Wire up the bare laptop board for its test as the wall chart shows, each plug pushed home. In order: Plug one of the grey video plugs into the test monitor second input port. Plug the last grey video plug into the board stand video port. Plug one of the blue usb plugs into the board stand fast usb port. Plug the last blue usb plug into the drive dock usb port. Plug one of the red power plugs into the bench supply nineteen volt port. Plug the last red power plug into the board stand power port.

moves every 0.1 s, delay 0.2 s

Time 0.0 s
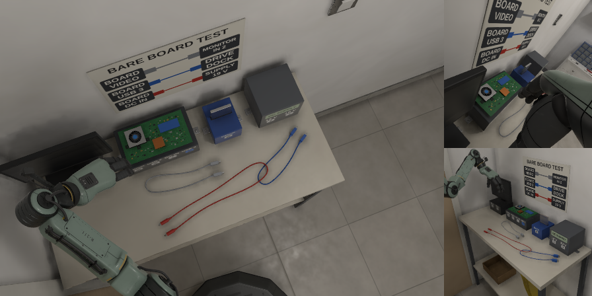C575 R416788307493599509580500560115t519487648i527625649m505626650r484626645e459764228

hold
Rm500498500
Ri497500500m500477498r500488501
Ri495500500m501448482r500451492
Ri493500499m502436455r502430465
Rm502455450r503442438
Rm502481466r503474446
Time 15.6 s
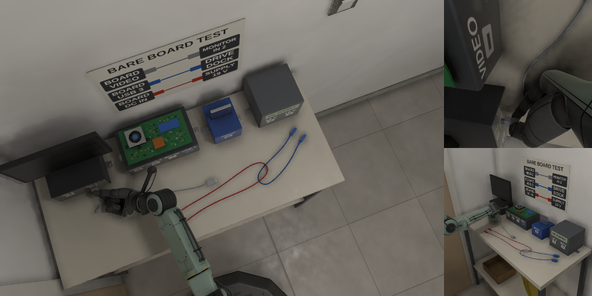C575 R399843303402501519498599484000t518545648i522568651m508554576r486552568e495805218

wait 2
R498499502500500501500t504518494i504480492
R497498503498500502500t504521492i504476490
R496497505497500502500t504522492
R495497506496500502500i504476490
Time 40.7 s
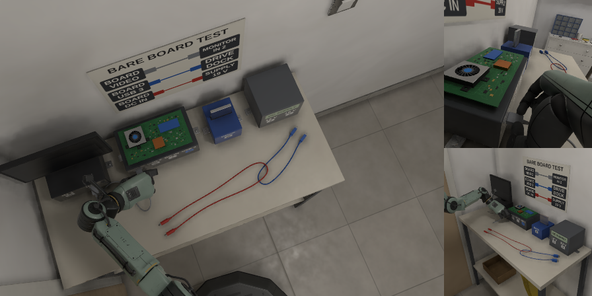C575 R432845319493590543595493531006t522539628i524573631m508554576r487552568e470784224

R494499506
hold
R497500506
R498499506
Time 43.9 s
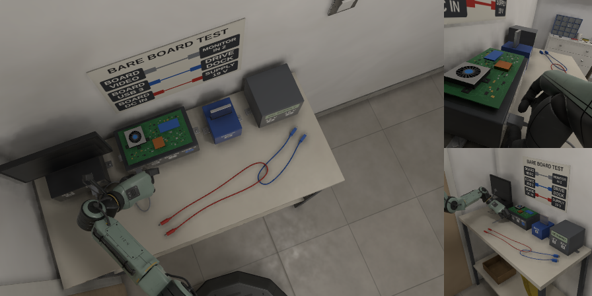C575 R432844320493590543595493531018t523530629i523580630m508553580r487549572e470784224

Rm500500506r500500503
hold
Rr500500501
R500499500
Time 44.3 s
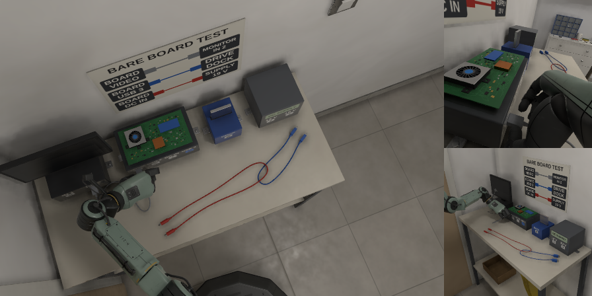C575 R432844320493590543595493531017t522531629i523581630m508553589r487549579e470784224

R501497499
R501494498
R502489495
R503483492
R505478488
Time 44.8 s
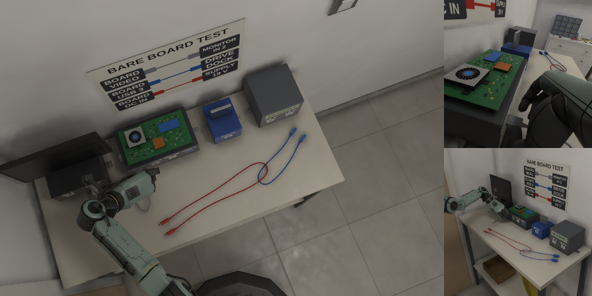C575 R432843319493590543595493531017t522531629i523581630m508553589r487549579e471784223

R506474486
R506474485
R505477486
R504484489
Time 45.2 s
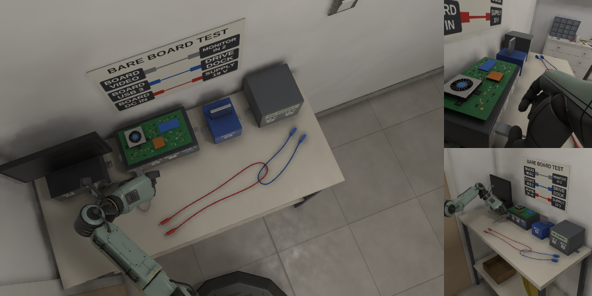C575 R434834315492590543595493531017t522531629i523581630m508553589r487549579e474788219

R502490493
R501495497
hold
hold
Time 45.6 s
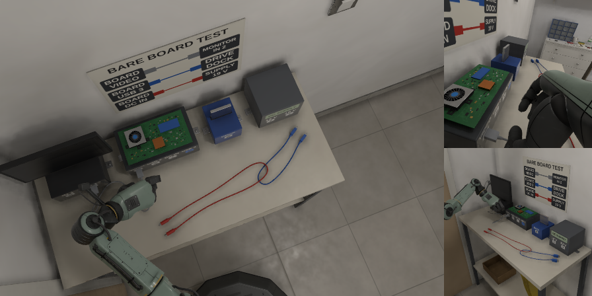C575 R436826310492590544595493531017t522531629i523581630m508553589r487549579e477790216

hold
Rt500499502i499502503
Rt501493510i498510512
Rt501479519i497526519
Rt501465517i498534514
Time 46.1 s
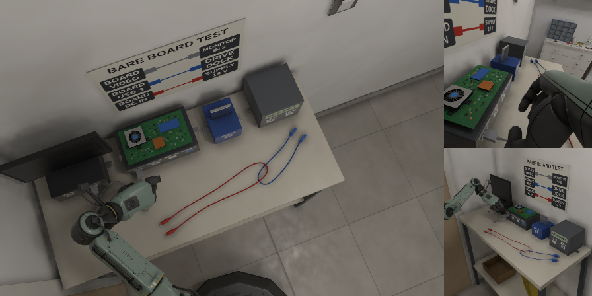C575 R436825309493590543595493531019t522530630i522583633m508553589r487549579e477790216

Rt497466508i499527505
Rt496478500i500514499
Ri500506498
Rt499497499i500503499
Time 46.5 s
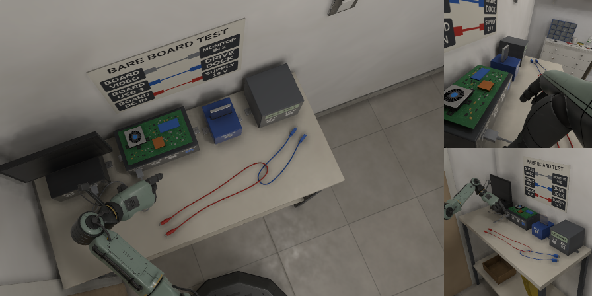C575 R436825309493590543595493531075t522493649i519621650m508553589r487549579e477790216

hold
hold
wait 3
R504498501500501500500t500507501i500492501
R510495503500502500500t500511501i500489501
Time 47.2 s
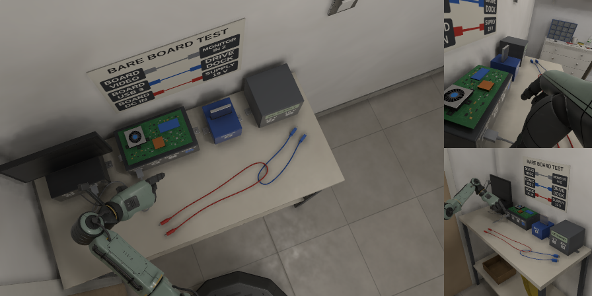C575 R436825309493590543595493531083t520487647i519625648m508553589r487549579e477790216

R517491506501504500500t500512501i500488501
R523488508502506501500t500511500i500490500
R529485510502507501500t499511500i500490500
R534484511502508501500t499511500i500489500
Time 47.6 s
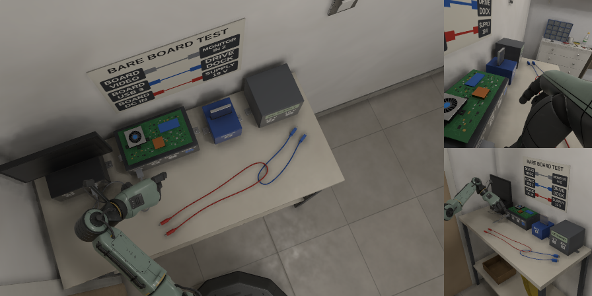C575 R441822311494589545596493526064t520499649i519612650m508553589r487549579e478790216

R536485512503509501500t500511500i500489500
R536486512503509501500t500511500i500489500
R536487512502509500500t500510500i500490500
R536488512502509500500t500510500i500490500
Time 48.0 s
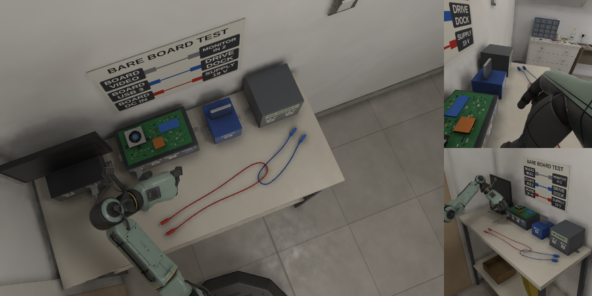C575 R457816317498588548599495514043t519513649i519598650m508553589r487549579e482791218

R536489512503510500500t500509500i500489500
R537489512503510500500t500509500i501489500
R537490513503509500500t500510500i501490500
R537492513503509500500t500509500i500496500
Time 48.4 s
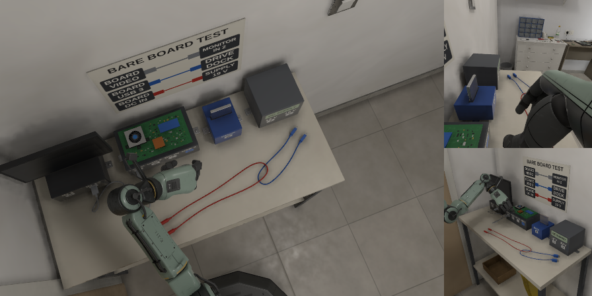C575 R473810322504586551600495499025t519525649i520585650m508553589r487549579e486791222

R538493512503510500500t500504500i500497500
R538494512503510500500t500500499i500500501
R538495513504509500500t501503499i501495499m500500499r500500499
R538496513504509499500t500501500i500499500m500500501r500500501
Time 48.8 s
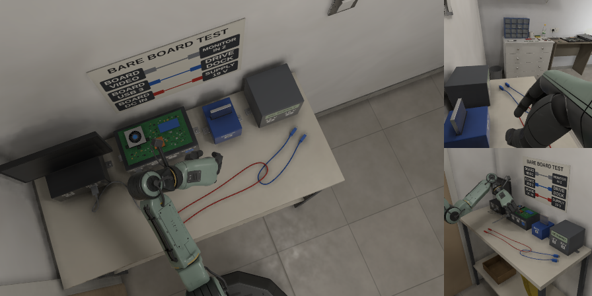C575 R490807328511584554599496485013t519534649i520578650m508553589r487549579e490790226

R538497513503510499500i500498499r500500501
R538498513503510500500t500503499i500496499m500500499r500500499
R537499513503510500500t500499500i500501500m499500500r500499500
R538500513503509499500t500503500i500498500m500500499r500500499
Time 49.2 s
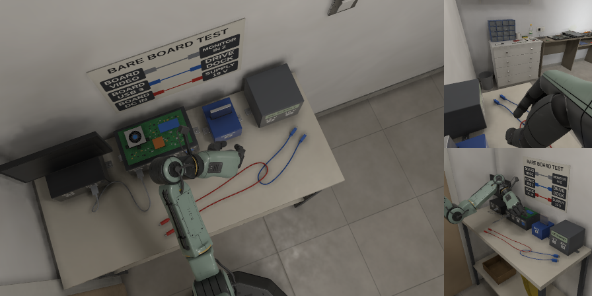C575 R505805333518581555596497473011t519535648i521576650m508553590r487549580e495789231

R538502513503509499500t501506499i501495499m500500497r500500497
R538503513503510499500t501509498i501492498m500500496
R537504513503510499500t499497501i499504501m500500502r500500502
R537505513503509499500m500500503r500500503
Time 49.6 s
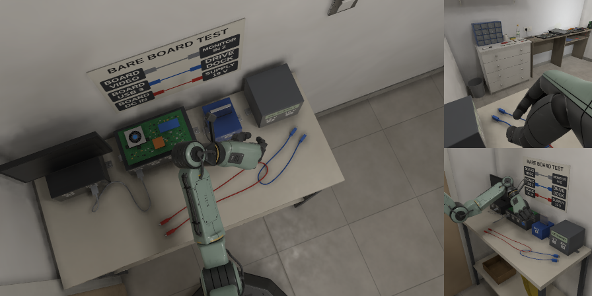C575 R525805340528578556590499457003t520540648i522571649m508553587r487549577e499786237

R537506513503509499500
R536507513503509499500t500498500m500500501
R532508511502508499500i500501500
R527507509502506499500
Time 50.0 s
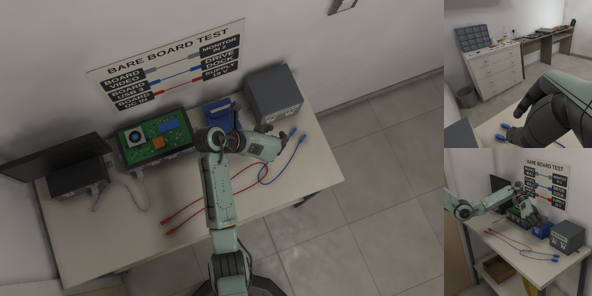C575 R542808346537575554583499444010t519536649i521576650m508553589r487548580e504782244

R519505506502505500500
R512503504501503500500
R506501502
hold
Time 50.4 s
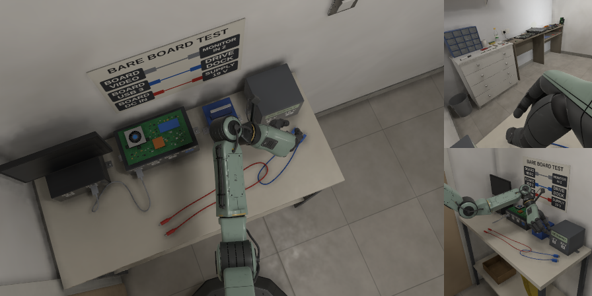C575 R553811350542574553578501437010t519536648i521576650m508553590r487548580e508777251

hold
hold
R499504500e500503500
R500510500e500510500
R500517500e500517500
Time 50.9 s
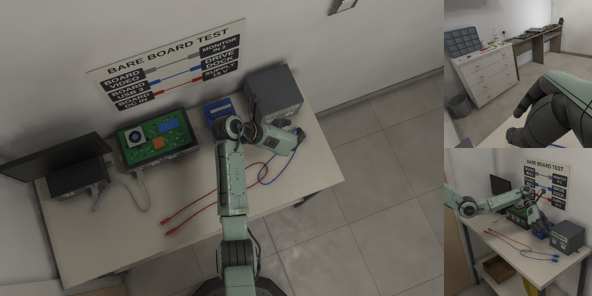C575 R554811350543574553577500437010t519536648i521576650m508553590r487548580e509776252

R500523500e500521500
R500526500e500522500
R500524500e500521500
R500521500e500520500
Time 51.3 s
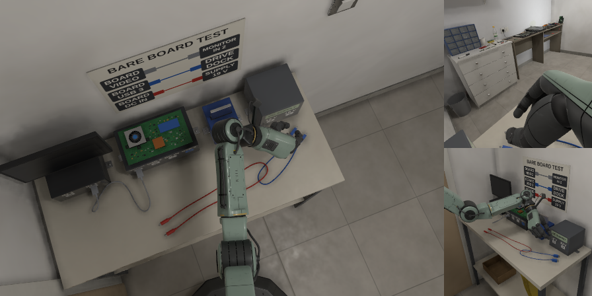C575 R554820350543574553577500437010t519536648i521576650m508553590r487548580e509783252

R500519500e500520500
R500520500e500520500
R500519500e500520500
R500519500e500520500
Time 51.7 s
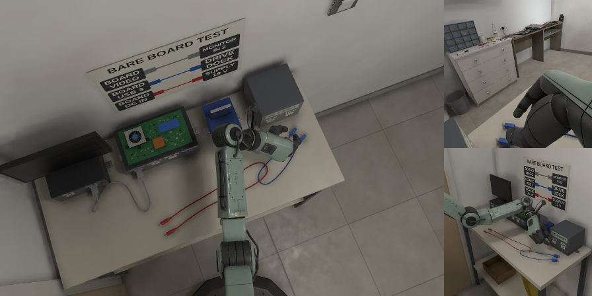C575 R554830350543574553577500437010t519536648i521576650m508553590r487548580e509792252

R500520499e500520500
R500519499e500520500
R499513500e500520500
R499506500e500512501
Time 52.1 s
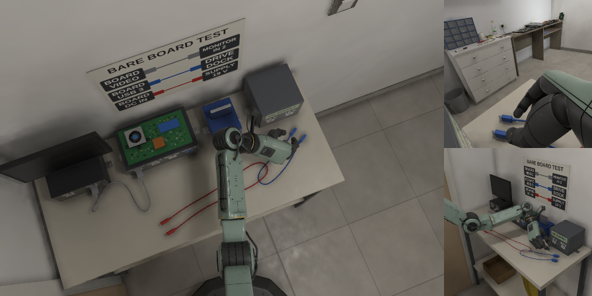C575 R554837350543574553577500437010t519536648i521576650m508553590r487548580e509801252

R500501500
hold
hold
hold
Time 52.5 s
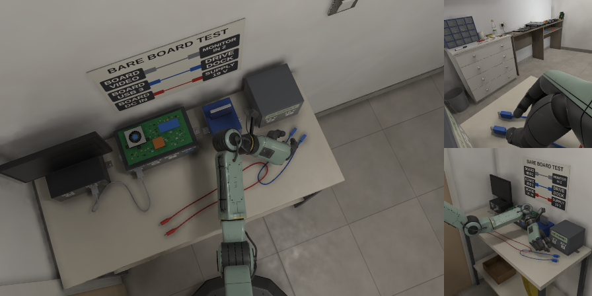C575 R554841350543574553578500437010t519536648i521576650m508553590r487548580e509806252

R502503503
R504505506500501500500
R507507510501501500500
R509509512501501500500
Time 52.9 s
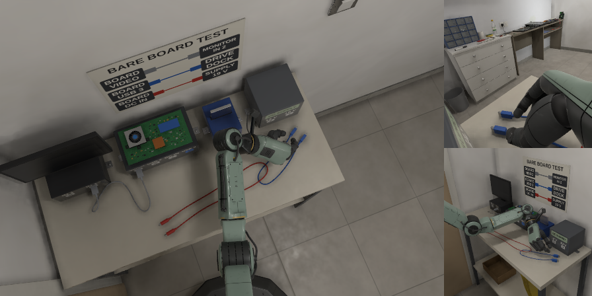C575 R554842351543574552577500437010t519536648i521576650m508553590r487548580e509806252

R509513511500501500500
R507513509
R504512506
R502510502500500500500
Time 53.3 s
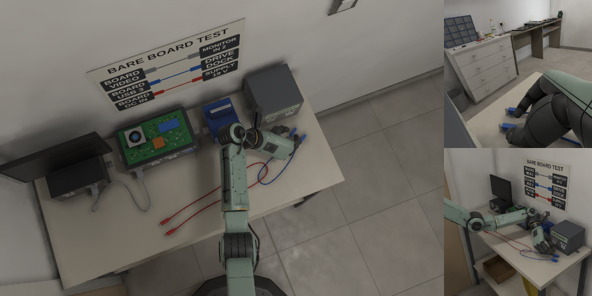C575 R558846356544573552576500435010t519536648i521576650m508553590r487548580e510800258

R500506501
R500504500
hold
hold
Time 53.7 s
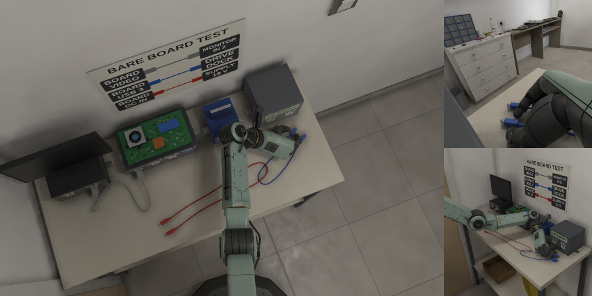C575 R559850357544573552576500435010t519536648i521576650m508553590r487548580e511798260

hold
Rt500503500i500497500
Rt500505500i501496500
Ri501495500
Rt499504500i500495500
Rt499504500i500496500
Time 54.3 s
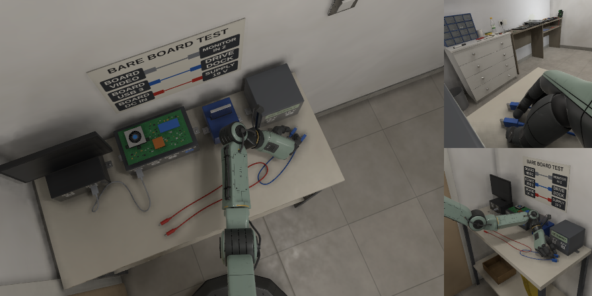C575 R559850357544573552576500435007t520538649i521574650m508553590r487548580e511798260

Rt499504500i500495500
Rt500505500i501495500
Rt500503499i501497499
Rt500508497i501492497m500500497r500500498
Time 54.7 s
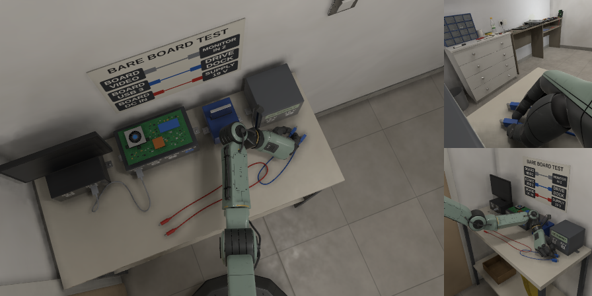C575 R559850357544573552576500435000t520542649i521569650m508553590r487548580e511798260

Rt500511496i501490496m500499496r500500496
Rt500506498i501494498
Rm500500496r500500496
Rm500500496r500500497
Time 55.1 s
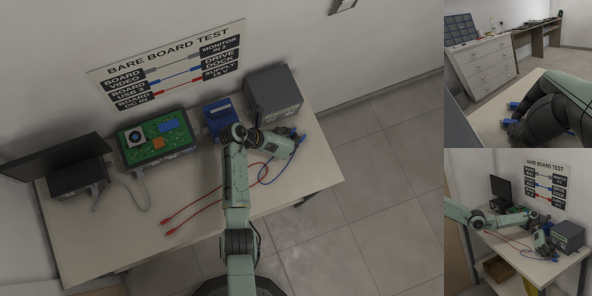C575 R559851357544573552576500435000t520543648i522568650m508553587r487549578e511798260

Rm500500496r500500497
Rm500500496r500501497
R500499500
R500496500m500500497r500501497
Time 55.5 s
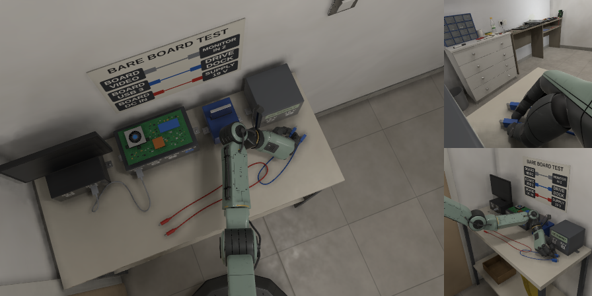C575 R559851357544573552576500435000t520543648i522568650m508552583r487549574e511798260

R498492499501500501500
R496488498502499502500m500501498r500501498
R492487495502497504500
R489487493503495506500
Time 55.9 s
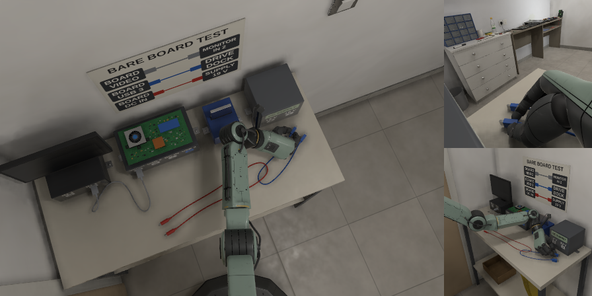C575 R559849357543573553576501435000t520543648i522568650m508552579r487550570e511799259

R487488491505494508500t501508498i501492497m500500499r500501499
R484489489506493510500t501510497i501490496
R480491488506492512500t501511496i502489496
R478492487506492514500t501513496i502488496m500501499
